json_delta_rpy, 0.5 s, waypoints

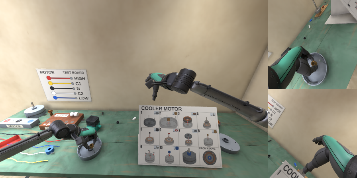R 602 -143 1178, 57 10 -82, 81 14 57, 96, tips 15 -12 123, 21 106 124, 4 106 125, -13 107 122, -28 104 102. L 540 190 872, -1 0 -100, -82 58 1, 8, tips 15 -31 124, 15 -63 125, 6 -45 63, -10 -43 56, -22 -42 51. Base. Camera 137 -9 1366, 92 -9 -37, -9 -100 1

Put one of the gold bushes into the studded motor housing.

{"right": {"thumb": {"thumb_x": 0.0, "thumb_y": 0.1, "thumb_z": 0.0}, "index": {"index_x": 0.0, "index_y": -0.1, "index_z": 0.0}, "middle": {"middle_x": 0.0, "middle_y": -0.1, "middle_z": 0.0}, "ring": {"ring_x": 0.0, "ring_y": -0.1, "ring_z": 0.0}, "little": {"little_x": 0.0, "little_y": -0.1, "little_z": 0.0}}, "left": {"position": {"x": 13.0, "y": 14.8, "z": 9.1}, "rotation": {"roll": 0.3, "pitch": -0.5, "yaw": 7.2}, "grip": 0.00, "thumb": {"thumb_x": 1.2, "thumb_y": -9.4, "thumb_z": -1.9}, "index": {"index_x": 1.0, "index_y": 8.5, "index_z": -2.5}, "middle": {"middle_x": 0.0, "middle_y": 0.0, "middle_z": -0.1}, "ring": {"ring_x": -0.4, "ring_y": -0.3, "ring_z": -0.4}, "little": {"little_x": 0.7, "little_y": 0.9, "little_z": 0.6}}}
